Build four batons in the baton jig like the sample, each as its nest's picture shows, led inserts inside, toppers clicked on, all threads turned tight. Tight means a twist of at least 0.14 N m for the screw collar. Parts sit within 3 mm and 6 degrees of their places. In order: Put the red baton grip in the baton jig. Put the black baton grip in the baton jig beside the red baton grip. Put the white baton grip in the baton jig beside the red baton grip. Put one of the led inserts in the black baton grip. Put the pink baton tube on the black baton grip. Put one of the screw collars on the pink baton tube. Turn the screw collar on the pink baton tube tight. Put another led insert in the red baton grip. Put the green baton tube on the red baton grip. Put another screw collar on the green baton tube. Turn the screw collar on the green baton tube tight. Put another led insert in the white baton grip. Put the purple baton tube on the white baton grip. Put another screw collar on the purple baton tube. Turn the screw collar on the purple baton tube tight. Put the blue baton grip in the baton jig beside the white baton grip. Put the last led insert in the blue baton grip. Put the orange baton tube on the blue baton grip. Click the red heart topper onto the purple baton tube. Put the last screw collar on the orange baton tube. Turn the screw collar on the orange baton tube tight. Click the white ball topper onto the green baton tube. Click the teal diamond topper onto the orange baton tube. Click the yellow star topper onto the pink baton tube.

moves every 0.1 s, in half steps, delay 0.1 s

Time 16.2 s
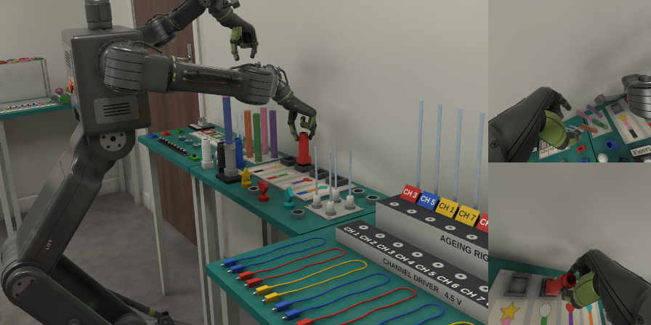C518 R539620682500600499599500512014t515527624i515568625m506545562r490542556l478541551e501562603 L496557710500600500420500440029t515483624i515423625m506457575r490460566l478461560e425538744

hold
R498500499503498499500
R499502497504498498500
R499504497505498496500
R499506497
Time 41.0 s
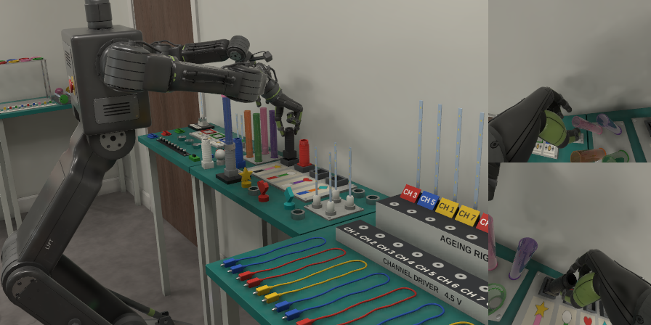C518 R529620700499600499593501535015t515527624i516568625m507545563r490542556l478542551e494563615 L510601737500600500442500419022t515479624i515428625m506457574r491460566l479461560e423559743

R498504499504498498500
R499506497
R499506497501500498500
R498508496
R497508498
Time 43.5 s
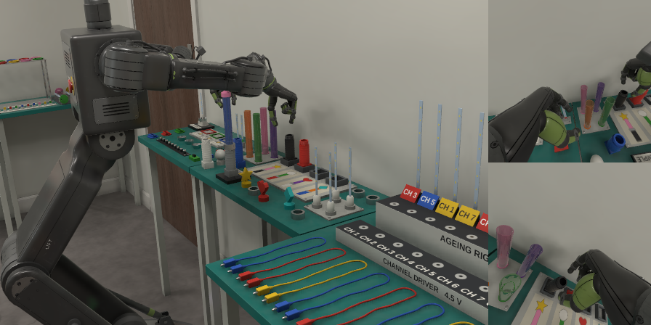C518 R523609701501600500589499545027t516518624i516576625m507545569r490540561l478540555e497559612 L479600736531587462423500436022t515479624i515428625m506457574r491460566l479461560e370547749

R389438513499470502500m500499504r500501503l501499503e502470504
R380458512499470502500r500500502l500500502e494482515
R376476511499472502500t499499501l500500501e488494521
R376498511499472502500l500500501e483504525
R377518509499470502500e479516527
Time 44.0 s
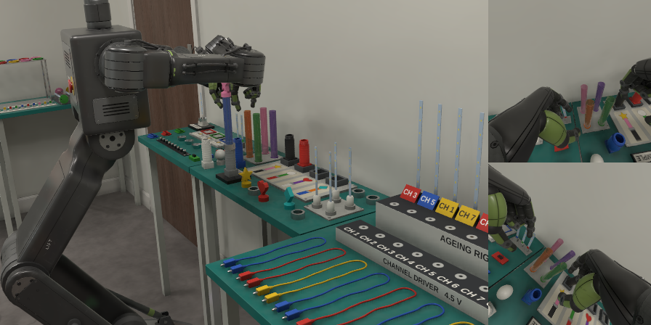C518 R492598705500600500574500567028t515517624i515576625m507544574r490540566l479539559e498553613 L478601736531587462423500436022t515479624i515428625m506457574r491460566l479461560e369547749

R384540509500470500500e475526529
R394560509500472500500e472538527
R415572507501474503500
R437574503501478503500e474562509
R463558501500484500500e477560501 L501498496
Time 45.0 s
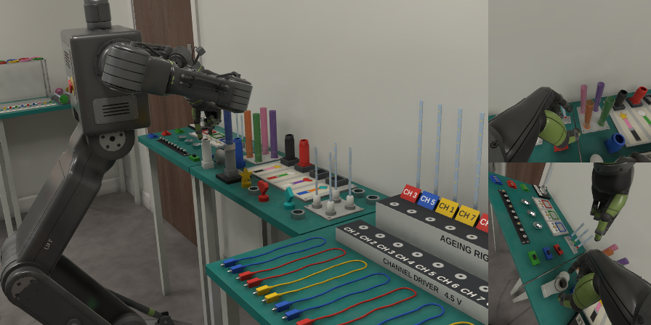C518 R460620708499600499548501588028t515517625i515576625m507544574r490540566l479539560e488571619 L479601736531587462423500436022t515479624i515428625m506457574r491460566l479461560e370548749

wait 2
R499506497500492500500t500504499i500497499
R499514497501486498500t501510499i501491499m500500499r500500499l500500499
R501526496501488498500t500504500i500497500m499500500r499500500l501500500e495526489
R499534497500492500500t501508499i501492499m500500498r500500499l500500499e485540490
R498532499t500497500i500502500m500500501r500500501l500500501e487530494
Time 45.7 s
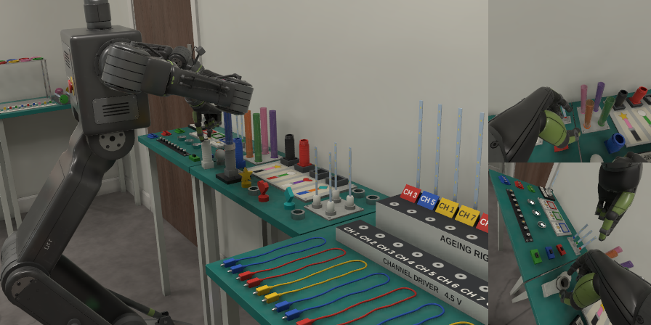C518 R460623708500600500542500591018t515524624i515570625m506543573r490540565l479539559e488573618 L479600736531587462423500436022t515479624i515428625m506457574r491460566l479461560e370547749

R499520497e491516499
R499510497t499495501i499505501
Ri500502501
Rt500499500
Rt500507500i500495500
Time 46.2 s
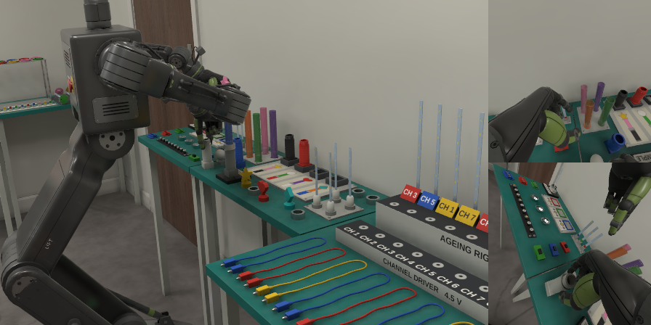C518 R460629708500600499540501592023t515520625i515573626m506543574r490540566l479539560e486578616 L479601736531587462423500436022t515479624i515428625m506457574r491460566l479461560e370547749

Ri500494500
Ri500494500
Rt500501499i500498499
Rt501507498i501492498m500500499r500500499l500500499
Rt501514496i501486496m500500497r500500497l501500497
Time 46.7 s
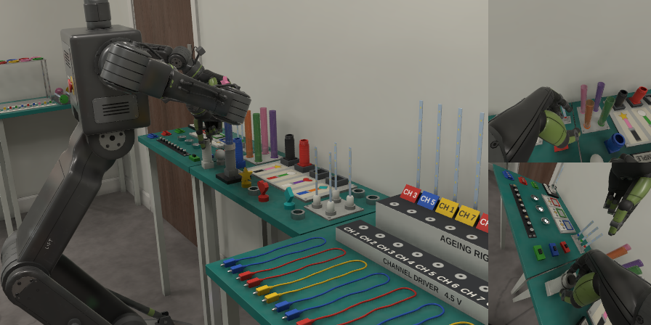C518 R460628708500600499540501591016t515525625i515569625m506543574r490540566l479539560e486578616 L479601736531587462423500436022t515479624i515428625m506457574r491460566l479461560e370547749

Rt502518495i502484495
Rm500500497r500500497l501501497
R499500497i502484496m500500497r500500497l501500497
Rm500500497r500500497l500500498
Rm500500497r500500497l500500498
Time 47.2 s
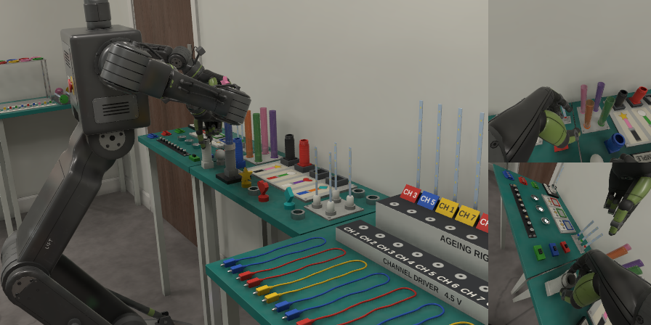C518 R460629708500600499540501592014t515527624i515567625m506544570r490540562l479540556e486578616 L479601736531587462423500436022t515479624i515428625m506457574r491460566l479461560e370547749

R499498497
Rt501517496m500500497r500501497l500501498
R499496497
R498484496m500500497l500501498
R498468496500504500500
R501438496500518500500m500501498r499501499
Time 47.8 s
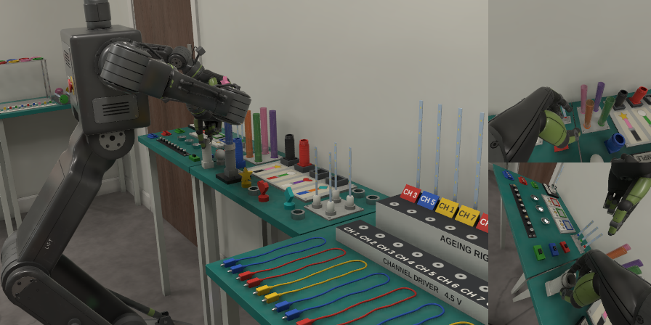C518 R460628708500600499540501591014t515527624i515568625m507544565r490541558l479541552e487577616 L479601736531587462423500436022t515479624i515428625m506457574r491460566l479461560e370547749

R505410493500534500500
R515390489500544500500e508432530
R529382483500548500500i503483495r500502499l500501499e522388528
R546384476500546500500e529362515
R562394467498544499500e527362497
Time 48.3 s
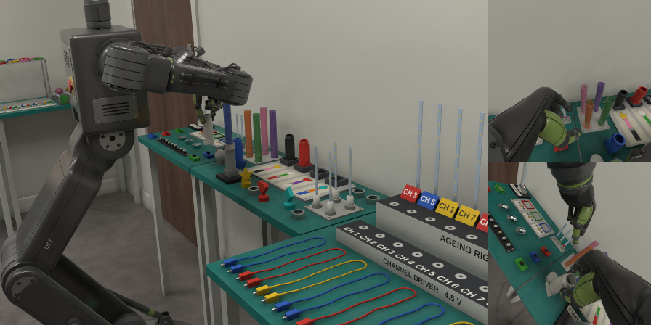C518 R463607706499600500563501578014t515527624i515568625m507545563r490541557l478541552e489562622 L479601736531587462423500436022t515479624i515428625m506457574r491460566l479461560e370547749

R579408460498544499500e524386480 Le502498501
R590420455500542500500e521408470
R597440451500540500500e523436460
R604456448500536500500e524466458
R610474447500534500500e525488457
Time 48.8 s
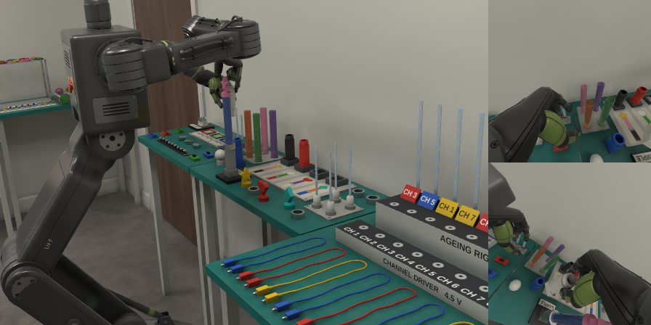C518 R486581696499600500591501542014t515527624i515568625m507545563r490543556l478542551e497534615 L479601736531587462423500436022t515479624i515428625m506457574r491460566l479461560e370547749

R614490445498532499500e525498454
R612508444498530499500e522506457
R609522444500530500500e521516459
R604536448500528500500e518522464
R600548448501524498500
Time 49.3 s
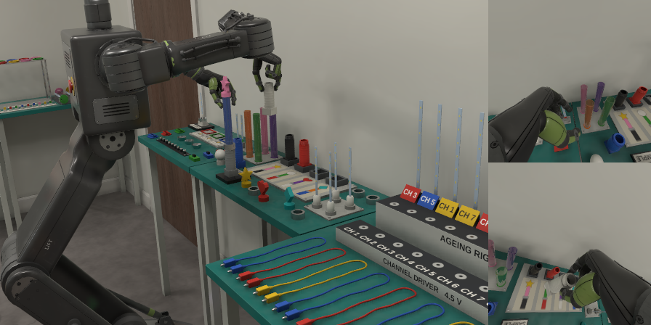C518 R517581681499600500599501513014t515527624i515568625m507545563r490543556l478542551e504534601 L479601736531587462423500436022t515479624i515428625m506457574r491460566l479461560e370547749

R593562450499522497500
R586574453498520499500
R575586459500518500500
R561594465501516498500
R542592471501514498500
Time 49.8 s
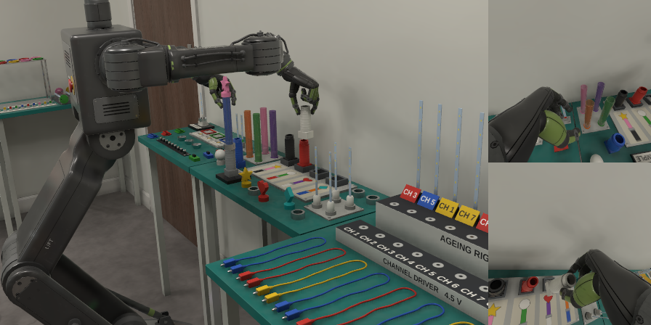C518 R542599669499600499600501493014t515527624i515568625m507545563r490543556l478542551e507545594 L479601736531587462423500436022t515479624i515428625m506457574r491460566l479461560e369547749

R528582478501510498500
R515564486501506498500
R506542492501504498500
R501520496
hold
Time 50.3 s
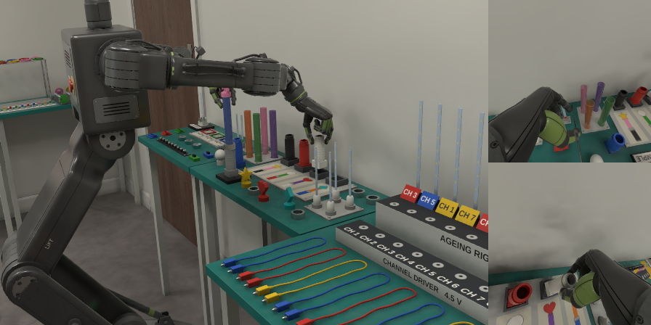C518 R549620664499600500599500484014t515527624i515568625m507545563r490543556l478542551e506556594 L479601736531587462423500436022t515479624i515428625m506457574r491460566l479461560e369547749

R498496496500500500500
hold
hold
R499500497501504498500
R499502497501508498500
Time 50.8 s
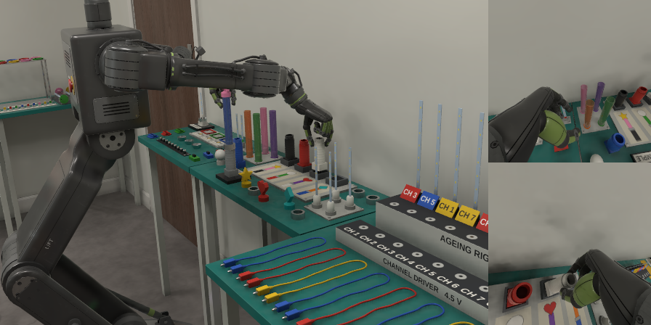C518 R549620664499600500599500484014t515527624i515568625m507545563r490543556l478542551e506557594 L479601736531587462423500436022t515479624i515428625m506457574r491460566l479461560e369547749

R497506498501506498500
R498506499
R498508499500502500500
R498508496
R498508496
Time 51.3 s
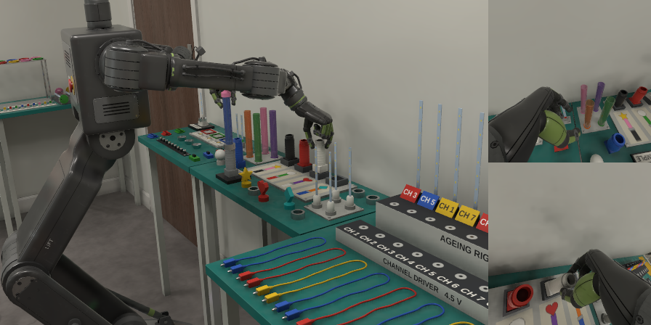C518 R549622664501600500598499480014t515527624i515568625m507545563r490543556l478542551e505558595 L479601736531587462423500436022t515479624i515428625m506457574r491460566l479461560e369547749

R499508497
R498512499t500516495
R498510499
R499508497
R499506497
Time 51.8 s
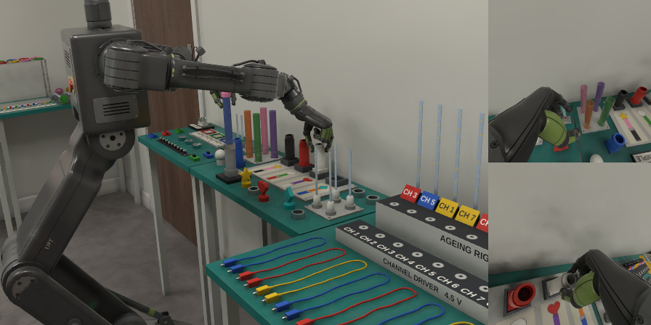C518 R549625664500600500598500479014t515527624i515568625m507545563r490543556l478542551e505560596 L479601736531587462423500436022t515479624i515428625m506457574r491460566l479461560e369547749

hold
hold
hold
R498500496t499508498i501492498
Rt500501500i500499500
Rt500498500i500502500
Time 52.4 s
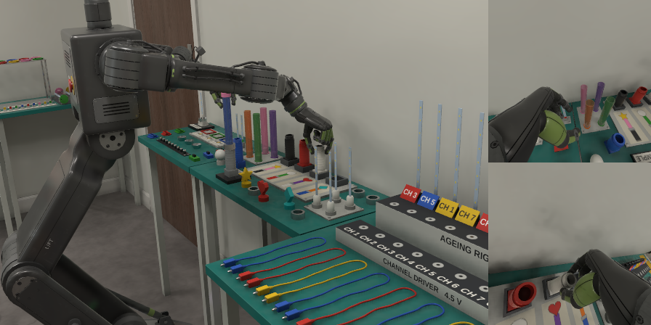C518 R549627664500600500598500479015t515527624i515568625m507545563r490543556l478542551e504561596 L479601736531587462423500436022t515479624i515428625m506457574r491460566l479461560e369547749

R499496497t500496500i500504500
R499486497t500494500i501505500m500499503r500499502l500499501
R499470497t500499500i500501500m500499505r500500503
R495458497i500498500m500500506r500499504l501498505e507476497
R489452492m500500506l500499504e510468490
R466466479m500500505r500497504l500499503
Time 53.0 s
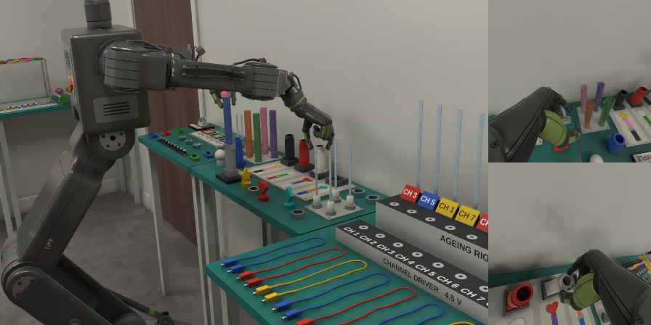C518 R549622664500600500598500479020t515523624i515572625m507544568r490542559l478541553e505558595 L479601736531587462423500436022t515479624i515428625m506457574r491460566l479461560e369547749

R443484463m500500502r500498504l500500502
R427498440503498499500m500500502
R422508416504496501500m500500502r500500502l501500502
R427514398507496500500r500500502e508506394
R438514389507496500500l500500502e501502386
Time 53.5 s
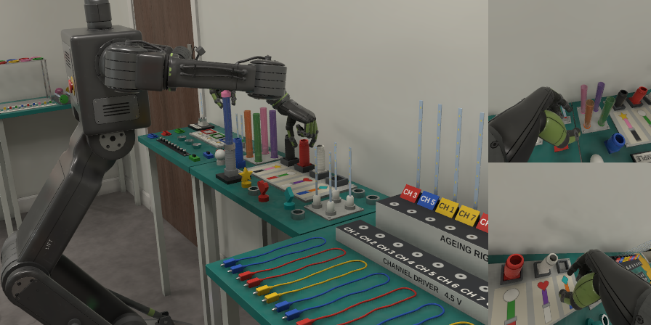C518 R534618651501600502598499481019t516523624i515570625m507543573r490540564l478540557e509556579 L479601736531587462423500436022t515479624i515428625m506457574r491460566l479461560e369547749

R453514382510494500500e490502374
R466514377512494501500l500500501e477500362
R479512373513492499500
R491512372513490499500l501499501
R506514373516490499500
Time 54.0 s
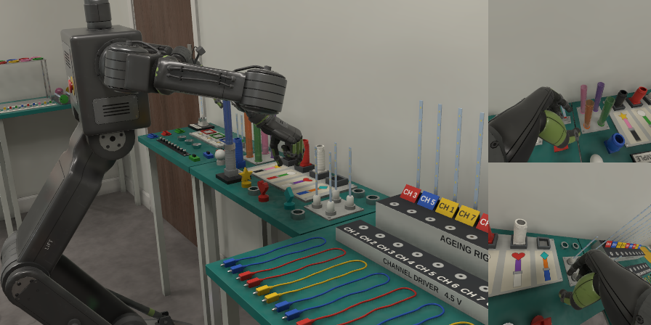C518 R523622620502599512599500486019t516523624i515570625m507543574r490540566l478540559e504556543 L479600736531587462423500436022t515479624i515428625m506457574r491460566l479461560e369547749

R518514376520490499500
R534514380520488499500
R550516389520488499500
R564522418520488499500
R571524454520488499500e485490487
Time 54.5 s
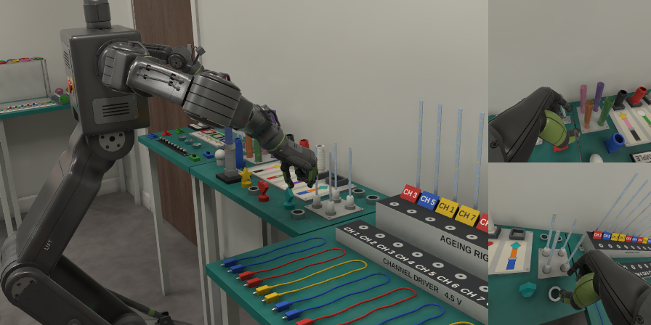C518 R529626588500596529600501497019t516523624i515570625m507543574r490540566l479539560e479551508 L479600735531587462423500436022t515479624i515428625m506457574r491460566l479461560e370547749

R568528496520490499500e522504518
R561526528519490501500
R542522534513492502500
R524514529510496500500
R509506516506498499500
